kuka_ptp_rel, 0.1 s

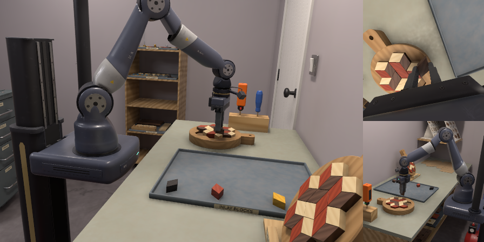R joints -28 36 85 0 58 39, 466 221 93, 0 0 -100, -18 -98 0, 28. Torso joints 515. Base. Camera 514 -855 404, -17 95 -27, 98 19 4

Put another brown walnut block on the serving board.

PTP_REL {A1 -0.90, A2 -0.22, A3 0.54, A4 0.09, A5 -0.23, A6 -2.11}
GRIP(0.2)
